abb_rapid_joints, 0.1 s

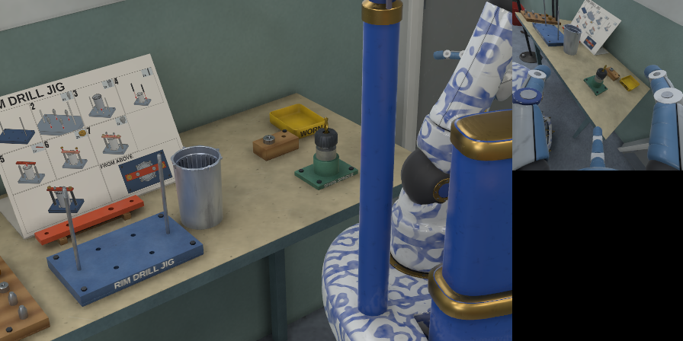R joints 88 19 26 117 45 95 -41, 330 -146 249, 42 84 -34, 86 -49 -14, 142, tips 0 -82 147, 70 41 147, -70 41 147. Torso joints 482. Base. Camera -1132 553 982, 85 -17 -50, -22 -98 -5
MoveAbsJ [87.7,18.8,26.2,116.7,44.7,95.3,-41.5], vmax, fine, tool0;
g_MoveTo 142.1;
Set_thumb [0.0,-81.5,146.7];
Set_index [70.4,40.6,146.8];
Set_middle [-70.4,40.6,146.8];
Set_torso [482.0];
Set_base [0.0,0.0,0.0];

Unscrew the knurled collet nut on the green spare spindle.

MoveAbsJ [82.4,15.7,26.6,116.3,41.3,92.9,-29.1], vmax, fine, tool0;
g_MoveTo 127.5;
Set_thumb [0.0,-69.5,146.7];
Set_index [60.4,34.6,146.8];
Set_middle [-60.4,34.6,146.8];
Set_base [-0.1,0.0,0.0];
